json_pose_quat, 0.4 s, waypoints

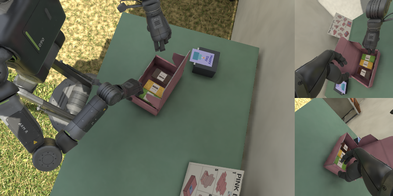R 405 -31 109, 23 -7 -97, 31 95 1, 30, tips 15 24 125, 24 69 125, 6 69 125, -10 40 66, -21 39 60. L 453 135 313, 10 8 -99, -61 79 0, 26, tips 15 -26 124, 24 -67 125, 6 -68 125, -10 -40 67, -22 -39 59. Base. Camera 544 -383 1153, -7 32 -94, 96 29 3
{"right": {"position": [0.405, -0.031, 0.109], "rotation": [0.118, 0.156, 0.981, -0.016], "gripper": 0.030, "thumb": [0.015, 0.024, 0.125], "index": [0.024, 0.069, 0.125], "middle": [0.006, 0.069, 0.125], "ring": [-0.010, 0.040, 0.066], "little": [-0.021, 0.039, 0.060]}, "left": {"position": [0.453, 0.135, 0.313], "rotation": [0.061, -0.321, 0.945, 0.021], "gripper": 0.026, "thumb": [0.015, -0.026, 0.124], "index": [0.024, -0.067, 0.125], "middle": [0.006, -0.068, 0.125], "ring": [-0.010, -0.040, 0.067], "little": [-0.022, -0.039, 0.059]}, "base": [0.000, 0.000, 0.000]}

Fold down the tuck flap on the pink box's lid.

{"right": {"position": [0.406, -0.031, 0.109], "index": [0.023, 0.069, 0.126]}, "left": {"position": [0.535, 0.083, 0.329], "rotation": [0.033, -0.541, 0.840, -0.018], "index": [0.024, -0.068, 0.126], "little": [-0.021, -0.039, 0.059]}}
